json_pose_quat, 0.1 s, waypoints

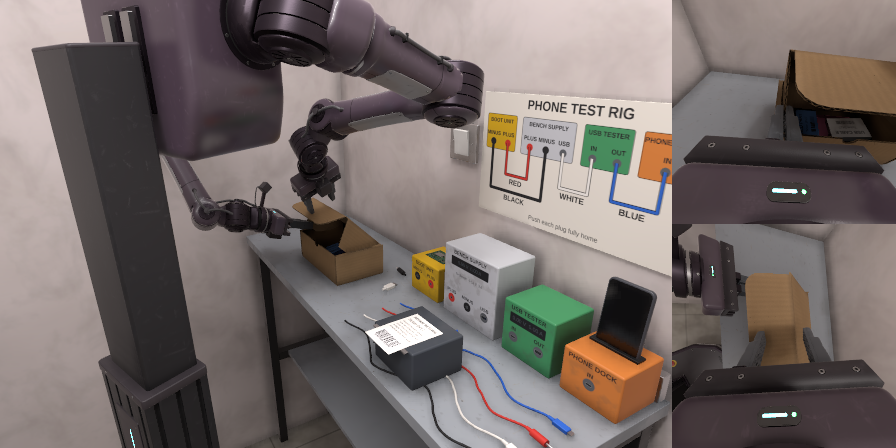R 420 103 193, 48 35 -80, 87 -33 38, 54. L 463 203 96, 89 -33 -31, -34 -94 1, 2. Base. Camera -369 -681 546, 69 64 -35, 67 -74 -5
{"right": {"position": [0.420, 0.103, 0.193], "rotation": [0.007, 0.752, 0.578, 0.316], "gripper": 0.054}, "left": {"position": [0.463, 0.203, 0.096], "rotation": [0.106, 0.799, -0.136, 0.576], "gripper": 0.002}, "base": [0.000, 0.000, 0.000]}

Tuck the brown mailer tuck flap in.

{"right": {"position": [0.424, 0.101, 0.170], "rotation": [0.063, 0.728, 0.587, 0.348]}, "left": {"position": [0.464, 0.202, 0.097], "rotation": [0.107, 0.802, -0.136, 0.572], "gripper": 0.000}, "base": [0.000, 0.000, 0.001]}
